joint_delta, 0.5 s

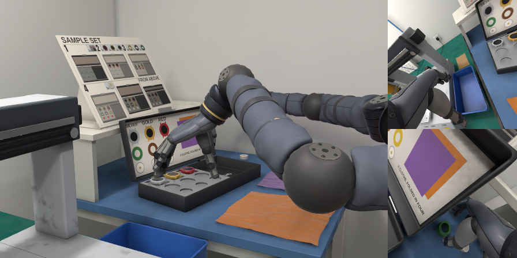R joints 68 80 -63 47 102 -53 -28, 510 -747 56, 9 -2 -100, 98 -20 9, 58, tips 15 10 124, 24 83 125, 6 83 126, -10 40 66, -21 39 60. L joints 89 5 -70 85 55 -91 58, 572 -88 166, 0 0 -100, -97 26 0, 96, tips 15 12 123, 21 -106 124, 4 -106 125, -13 -107 122, -28 -104 102. Torso joints 596. Base. Camera 584 754 432, -3 -98 -20, -100 3 0

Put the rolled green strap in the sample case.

R472500498499524523489499t500500500i500500500m500499500r500500500l500500500 B500500500
